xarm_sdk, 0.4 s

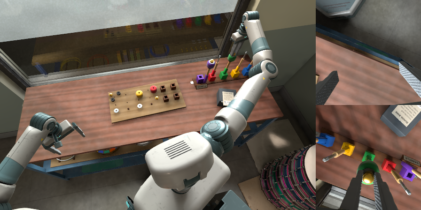R 380 -889 270, 0 0 -100, 29 96 0, 23. L 570 234 253, 0 0 -100, 0 100 0, 128. Base. Camera 42 91 1176, 37 -32 -87, -67 -74 -1
right.set_servo_cartesian([380.5, -889.1, 269.5, -179.9, 0.2, 163.0])
right.set_gripper_position(150)
left.set_servo_cartesian([570.0, 233.6, 252.8, 179.9, -0.1, -180.0])
left.set_gripper_position(850)
base.move(0.0, 0.0, 0.0)

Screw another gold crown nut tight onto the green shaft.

right.set_servo_cartesian([380.5, -889.0, 269.3, -179.9, 0.1, 154.9])
right.set_gripper_position(250)
left.set_servo_cartesian([569.9, 233.6, 252.9, 179.9, -0.1, -180.0])
